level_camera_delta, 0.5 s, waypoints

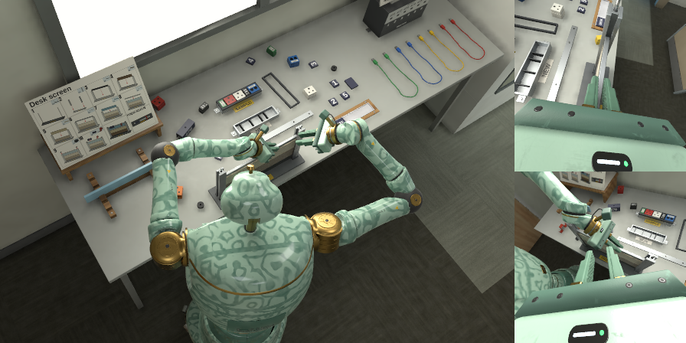R 267 1503 918, -73 64 23, 30 1 95, 23. L 196 1705 998, 64 64 42, 56 0 -83, 9. Base. Camera 2642, 7 88 46, 100 -8 0

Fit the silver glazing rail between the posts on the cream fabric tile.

R500500500 L500511501500500500491 B500500500
